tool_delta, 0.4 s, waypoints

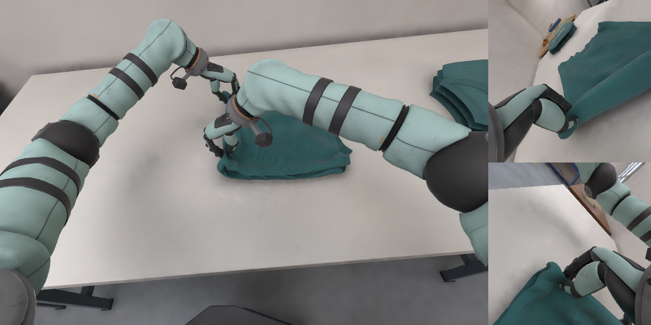R -75 416 324, 1 100 0, -99 1 12, 3, tips 12 29 104, 18 44 105, 5 46 105. L -75 416 506, 3 100 1, -97 3 -23, 2, tips 12 -35 103, 14 -49 104, 3 -49 105. Base. Head 18 42. Camera 1269, -6 81 58, 100 7 0

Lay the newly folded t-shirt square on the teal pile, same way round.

R496481474502500500497t505528487i499482491m499491496 L502481474498500500499t504478488i502517493m501508497 B500501500 E499501
